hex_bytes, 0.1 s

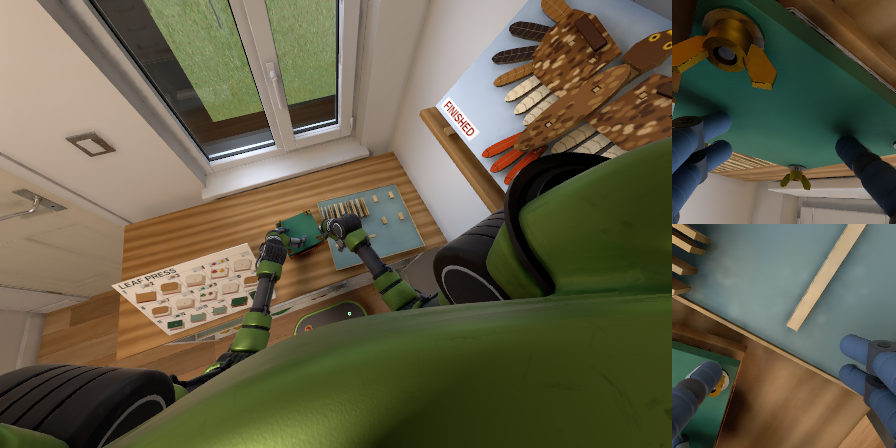R -14 893 349, 2 100 -2, 79 -3 -62, 83, tips 0 -53 145, 12 47 147, -12 47 147. L -181 901 380, 40 77 49, -83 7 55, 74, tips 0 46 146, 12 -45 147, -12 -45 147. Base. Head -20 64. Camera 1771, 0 90 43, 100 0 0

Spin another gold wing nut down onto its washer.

7987F37FB80080080061680080080080080080080080080080080080080080080053B800800800800800800800800800800800800800800
